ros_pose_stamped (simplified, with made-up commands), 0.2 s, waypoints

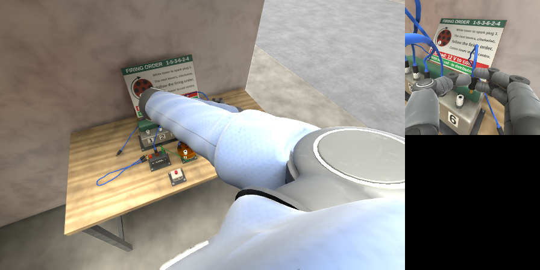R 745 -593 190, 98 19 -4, 19 -98 9, 4, tips 0 -14 157, 15 10 160, -15 16 160. Base. Head -38 50. Camera 118 -55 899, 50 -40 -77, -62 -78 0
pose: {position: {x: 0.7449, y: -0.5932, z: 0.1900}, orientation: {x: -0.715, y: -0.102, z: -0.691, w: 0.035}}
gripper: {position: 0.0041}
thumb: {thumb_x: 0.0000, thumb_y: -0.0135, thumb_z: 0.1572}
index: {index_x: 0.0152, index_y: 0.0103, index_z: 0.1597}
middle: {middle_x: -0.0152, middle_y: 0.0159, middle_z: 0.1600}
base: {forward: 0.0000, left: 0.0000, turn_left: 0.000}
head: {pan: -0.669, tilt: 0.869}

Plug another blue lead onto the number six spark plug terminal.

pose: {position: {x: 0.7611, y: -0.5695, z: 0.1736}, orientation: {x: -0.713, y: -0.089, z: -0.694, w: 0.056}}
gripper: {position: 0.0000}
thumb: {thumb_x: 0.0000, thumb_y: 0.0008, thumb_z: 0.1483}
index: {index_x: 0.0152, index_y: -0.0022, index_z: 0.1520}
middle: {middle_x: -0.0152, middle_y: 0.0009, middle_z: 0.1519}
